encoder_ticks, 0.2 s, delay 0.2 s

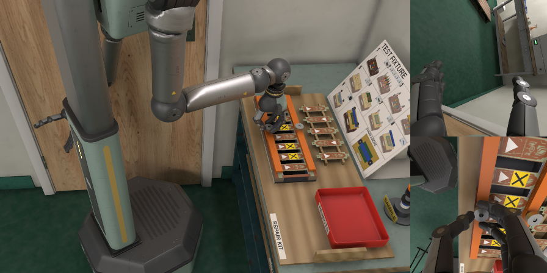R joints -9 -2 9 106 -7 -98 14, 404 -278 852, -1 -1 -100, 96 -27 0, 22, tips 0 -16 144, 23 7 143, 0 24 147, -23 6 143. L joints 5 -6 120 33 58 4 -150, -218 254 655, -87 -17 -47, -50 39 77, 126, tips 0 76 145, 23 -74 147, 0 -74 147, -23 -74 147. Torso joints 903. Base. Camera -353 -1021 1845, 39 58 -71, 85 -53 3
1949,2030,2146,3256,1967,936,2209,22,0,-16,144,23,7,143,0,24,147,-23,6,143,2110,1984,3418,2422,2712,2096,338,126,0,76,145,23,-74,147,0,-74,147,-23,-74,147,903,0,0,2048

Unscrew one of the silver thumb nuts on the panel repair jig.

1980,1976,2252,3242,1691,921,1755,7,0,-6,140,23,9,144,0,10,144,-23,8,144,2112,1981,3416,2428,2712,2093,336,126,0,76,145,23,-74,147,0,-74,147,-23,-74,147,902,0,0,2048
